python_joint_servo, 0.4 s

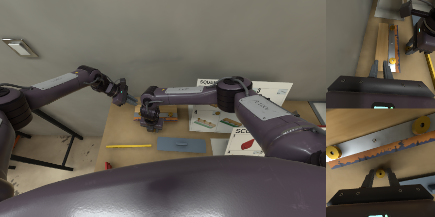R joints 61 9 -100 73 -67 -23 -9, 411 5 852, 0 0 -100, -34 -94 0, 38. L joints 71 27 -105 56 -44 35 -153, 556 87 926, -10 -64 -77, -99 15 0, 13. Torso joints 890. Base. Head -8 60. Camera 123 -8 1583, 49 -7 -87, -14 -99 0
right.servo_j([1.063, 0.160, -1.745, 1.275, -1.167, -0.406, -0.151])
right.gripper.move(0.038)
left.servo_j([1.243, 0.475, -1.826, 0.980, -0.770, 0.612, -2.664])
left.gripper.move(0.013)
torso.move(0.890)
base.move(0.000, 0.000, 0.000)
head.move(-0.142, 1.048)

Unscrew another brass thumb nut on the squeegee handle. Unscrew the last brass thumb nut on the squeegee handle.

right.servo_j([1.065, 0.161, -1.743, 1.280, -1.171, -0.407, -0.147])
head.move(-0.144, 1.047)
